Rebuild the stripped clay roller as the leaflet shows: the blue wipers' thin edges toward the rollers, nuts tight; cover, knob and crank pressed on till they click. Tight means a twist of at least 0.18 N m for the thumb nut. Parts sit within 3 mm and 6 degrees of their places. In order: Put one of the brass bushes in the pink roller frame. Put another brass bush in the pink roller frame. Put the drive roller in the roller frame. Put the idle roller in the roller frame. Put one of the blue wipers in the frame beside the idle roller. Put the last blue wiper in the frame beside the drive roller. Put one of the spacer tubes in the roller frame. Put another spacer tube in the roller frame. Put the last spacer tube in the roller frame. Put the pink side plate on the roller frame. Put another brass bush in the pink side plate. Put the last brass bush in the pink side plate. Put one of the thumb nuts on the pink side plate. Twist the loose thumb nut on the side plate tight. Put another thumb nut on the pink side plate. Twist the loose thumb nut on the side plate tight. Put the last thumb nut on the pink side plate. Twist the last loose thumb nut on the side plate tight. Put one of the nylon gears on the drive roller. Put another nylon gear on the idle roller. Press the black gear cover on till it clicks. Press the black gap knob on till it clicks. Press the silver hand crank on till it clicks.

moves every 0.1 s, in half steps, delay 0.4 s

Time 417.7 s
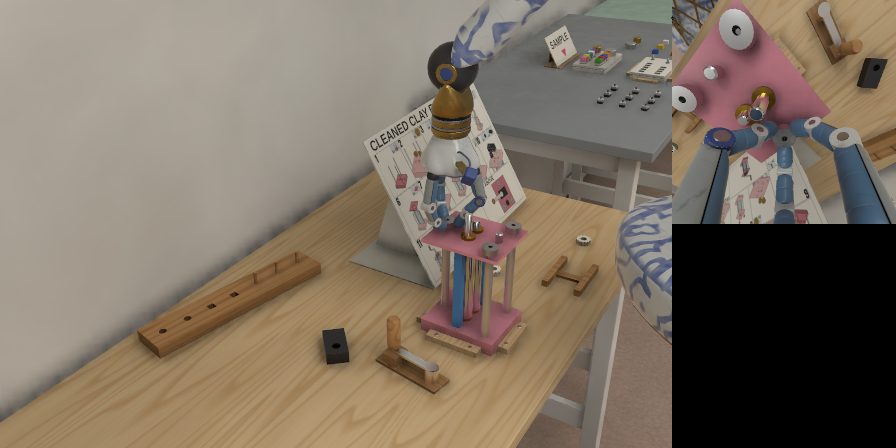C529 R536644518500600500409500542020t500483645i516507645m483511645e591525495

R502500501500496500500t500502499i496499499m503498499
R502500501500488500500t500499500i501500500m499500500
R502500501500450500500t500499500i501500500m499500500
R502500501500412500500t500499500m499500500
R500498500500394500500
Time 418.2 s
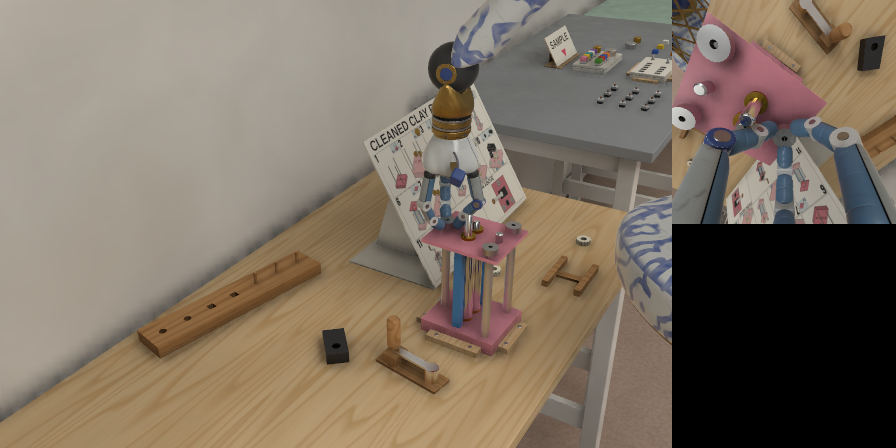C529 R536644518500600500415500552020t500483645i516507645m484511645e591525494

R500498500502392501500
R500500500502392501500
R500500500500398500500t500501501i498501501m498501501
R500500500500436500500t500501500i496500499m502498499
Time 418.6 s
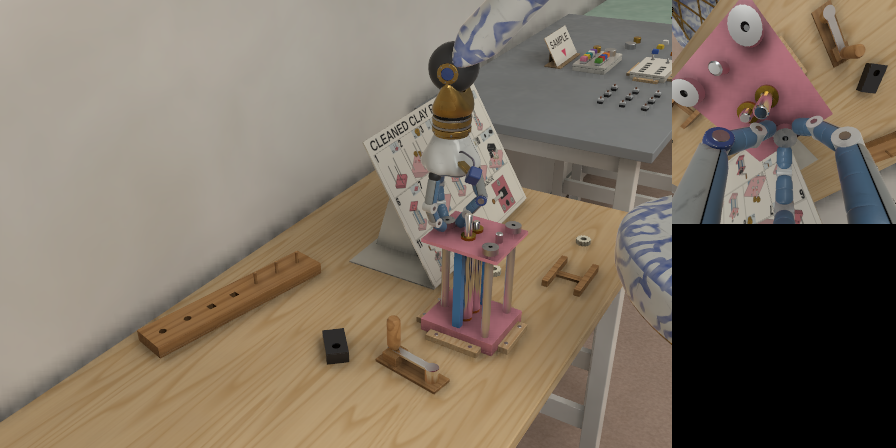C529 R536644518500600500402500519024t500482646i518508646m482511646e592525497

R500498500500484500500t500506498i490497496m509494496
R498500499500542500500t500509496i487493493m514492494
R500500500500588500500t500507496i491495495m510494495
R500500500500608500500t500507496i490496495
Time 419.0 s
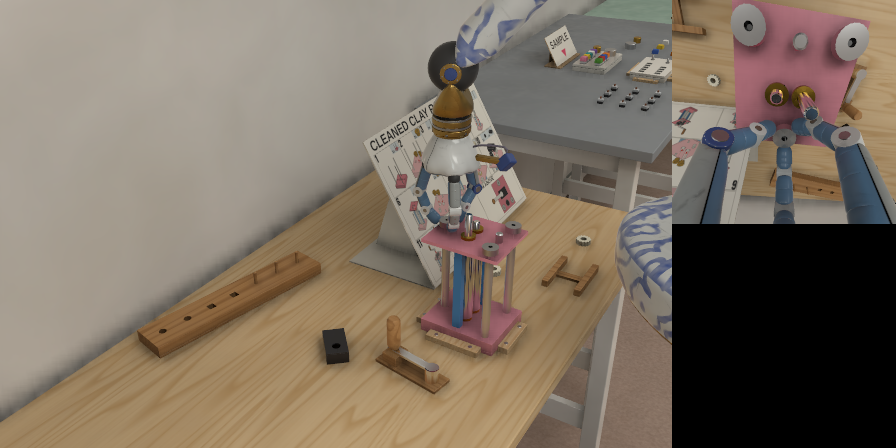C529 R536644518500600500419500442024t500481646i518508646m481511646e594525503

R500500500498612499500t500508496i489495494m510492495e487500465
R500500500498612499500t500509496i487495494m511491494
R500500500500604500500t500510496i486494493m512490493
R502500501500564500500i486495493
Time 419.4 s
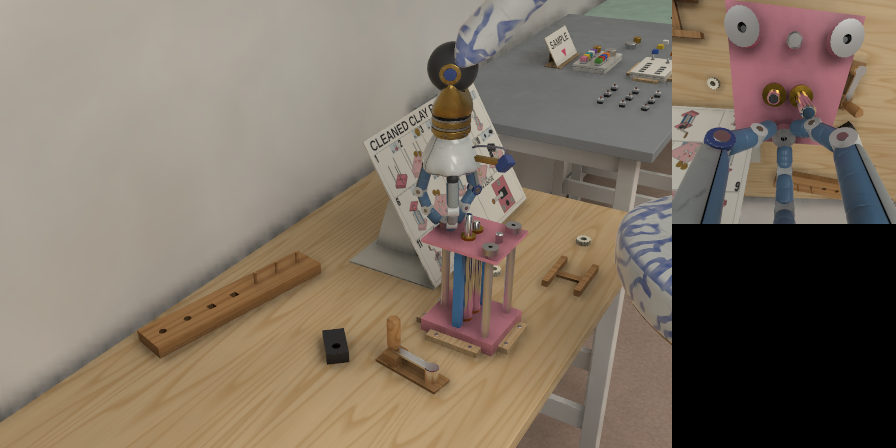C529 R536644518500600500407500462020t500483646i516507645m483511645e593525502

R502498501500522500500i485496493
R502498501500504500500t500505498i489500496m506492496
Rt500506497i487499495m508491496
Rt500505498i490498496m506493497
